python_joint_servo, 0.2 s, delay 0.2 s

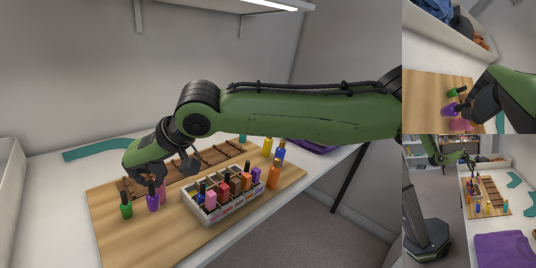R joints -2 17 92 -52 1, 480 -313 138, 2 -28 -96, 100 1 2, 2, tips 15 34 124, 16 58 125, 6 44 68, -10 41 60. Torso joints 920. Base. Camera 343 -13 418, 9 -89 -45, -99 -11 3
arm.servo_j([-0.035, 0.293, 1.607, -0.911, 0.012])
arm.gripper.move(0.002)
arm.move_thumb(0.015, 0.034, 0.124)
arm.move_index(0.016, 0.058, 0.125)
arm.move_middle(0.006, 0.044, 0.068)
arm.move_ring(-0.010, 0.041, 0.060)
torso.move(0.920)
base.move(0.000, 0.000, 0.000)

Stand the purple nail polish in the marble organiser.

arm.servo_j([-0.221, 0.520, 1.873, -1.019, 0.321])
arm.gripper.move(0.000)
arm.move_thumb(0.016, 0.047, 0.120)
arm.move_index(0.018, 0.045, 0.121)
arm.move_middle(0.006, 0.044, 0.065)
arm.move_ring(-0.010, 0.042, 0.057)
